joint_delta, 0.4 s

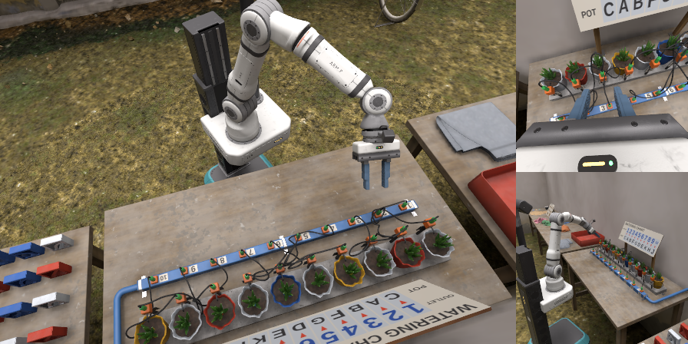R joints -20 13 98 -47 45 76, 656 90 278, 62 -33 -71, -48 -88 -1, 40. Torso joints 407. Base. Camera 802 -364 969, -45 26 -85, 56 83 -5

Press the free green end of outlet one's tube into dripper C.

R491485489517526480500 B500500500
